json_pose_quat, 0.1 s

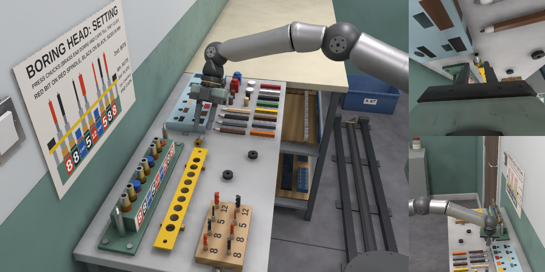R 751 -53 875, 9 53 -85, -99 17 0, 33. Base. Camera 527 861 1515, 19 -79 -59, -97 -22 -2
{"arm": {"position": [0.751, -0.053, 0.875], "rotation": [0.212, -0.620, 0.734, 0.179], "gripper": 0.033}, "base": [0.000, 0.000, 0.000]}

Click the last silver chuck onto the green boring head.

{"arm": {"position": [0.752, -0.051, 0.871], "rotation": [0.213, -0.620, 0.734, 0.179]}}
